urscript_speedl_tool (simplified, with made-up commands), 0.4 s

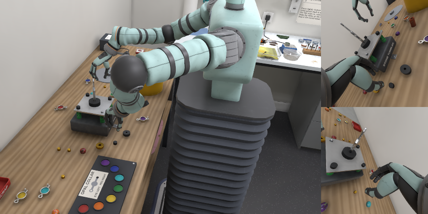R -216 664 1172, 0 100 0, -91 0 -41, 25, tips 13 21 104, 20 57 105, 5 58 105. L -126 739 921, 0 100 0, 78 0 -62, 27, tips 13 -20 104, 20 -59 105, 5 -59 106. Base. Camera 822, 4 57 82, 100 -7 0

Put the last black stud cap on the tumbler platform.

right: speedl(in_tool([0.000, 0.000, 0.000, 0.00, 0.00, 0.00]), a=5)
right: rq_move(176)
right: set_thumb([0.000, 0.000, 0.000])
right: set_index([0.000, 0.000, 0.000])
right: set_middle([0.000, 0.000, 0.000])
left: speedl(in_tool([-0.011, 0.019, 0.083, -0.01, 0.00, -0.06]), a=5)
left: rq_move(171)
left: set_thumb([0.000, 0.000, 0.000])
left: set_index([0.000, 0.000, 0.000])
left: set_middle([0.000, 0.000, 0.000])
set_base([0.000, 0.000, 0.000])
